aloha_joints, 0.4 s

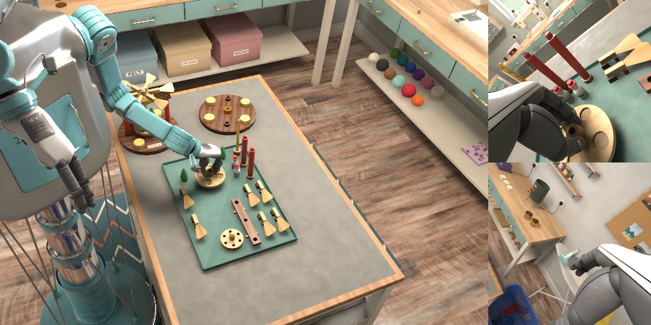R joints 112 29 -68 102 78 -109 73, 440 -115 614, 0 0 -100, 100 -8 0, 96, tips 15 -12 123, 21 106 124, 4 106 125. L joints -21 12 7 110 -23 -82 82, 249 426 57, 0 0 -100, -15 -99 0, 14, tips 15 -31 124, 24 -60 125, 7 -61 125. Torso joints 559. Base. Camera 966 -324 1208, -42 54 -73, 76 65 4
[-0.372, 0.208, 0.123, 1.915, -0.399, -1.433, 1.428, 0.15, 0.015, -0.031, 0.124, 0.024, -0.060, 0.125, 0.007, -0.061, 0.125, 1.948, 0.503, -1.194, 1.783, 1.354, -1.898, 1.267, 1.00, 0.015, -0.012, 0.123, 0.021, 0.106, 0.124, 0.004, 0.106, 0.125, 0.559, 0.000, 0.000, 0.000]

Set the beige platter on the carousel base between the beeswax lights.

[-0.510, 0.208, 0.222, 2.277, -0.348, -1.674, 1.360, 0.00, 0.017, -0.040, 0.122, 0.023, -0.055, 0.124, 0.007, -0.058, 0.124, 1.949, 0.501, -1.194, 1.781, 1.354, -1.898, 1.266, 1.00, 0.015, -0.012, 0.123, 0.021, 0.106, 0.124, 0.004, 0.106, 0.125, 0.558, 0.000, 0.000, 0.000]
